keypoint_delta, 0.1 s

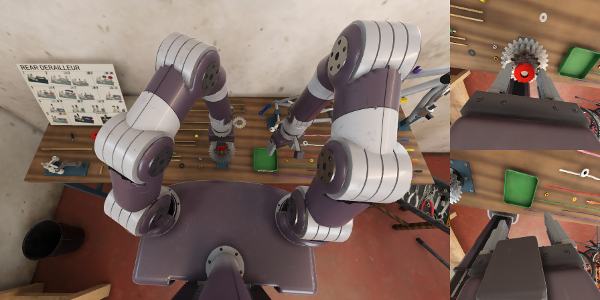R 213 690 319, -1 100 -1, 94 1 34, 79. L -13 729 353, 0 100 0, 100 0 -2, 53. Base. Camera 1667, 0 91 41, 100 0 0

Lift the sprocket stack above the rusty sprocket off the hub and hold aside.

R500500500 L500500500501500500501500499 B500500500
